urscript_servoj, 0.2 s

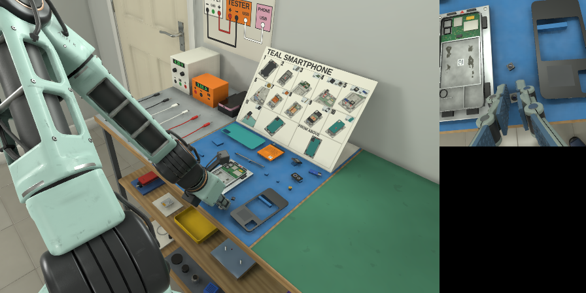R joints -55 48 -50 144 -26 -27 -106, 439 -24 25, 48 -22 -85, -41 -91 0, 12. Torso joints 405. Base. Camera -120 -171 647, 77 21 -60, 26 -96 0
servoj([-0.9569, 0.8438, -0.8646, 2.5158, -0.4571, -0.4655, -1.8417])
rq_move(233)
set_torso([0.405])
set_base([0.000, 0.000, 0.0000])

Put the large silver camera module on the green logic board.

servoj([-0.9546, 0.7627, -0.8840, 2.4938, -0.5083, -0.3812, -1.8409])
rq_move(238)
set_base([0.000, 0.000, -0.0001])
